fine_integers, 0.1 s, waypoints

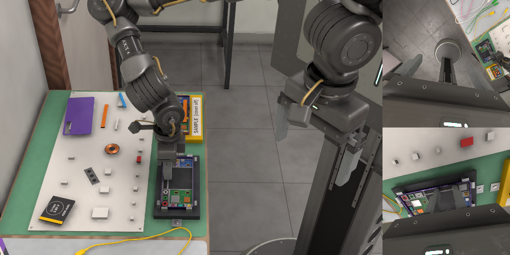R 331 -302 32, 1 0 -100, -63 -77 0, 31. L 368 120 445, 0 0 -100, 0 -100 0, 110. Base. Camera 840 398 957, -48 -57 -67, -77 63 1
33063,-30201,3179,-29572,10567,-87,3057,36801,12041,44544,-31409,-16,3,11000,0,0,0

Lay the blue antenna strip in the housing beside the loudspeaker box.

33057,-30261,3828,-29530,10684,-87,3058,36793,12079,44490,-31408,-17,1,11000,17,0,13
